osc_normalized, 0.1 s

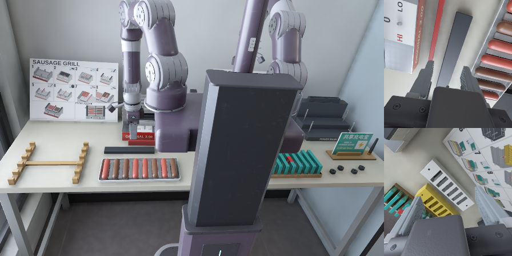R 493 -186 1101, 0 0 -100, 87 -50 0, 94. L 305 304 917, 0 -1 -100, -100 -9 0, 50. Base. Camera -726 242 1610, 83 -16 -53, -12 -99 10

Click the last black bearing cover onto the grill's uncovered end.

[0.000, 0.000, 0.000, 0.000, 0.000, 0.000, -1.00, -0.019, 0.026, -0.016, 0.000, -0.003, -0.018, -0.07, 0.000, 0.000, 0.000]
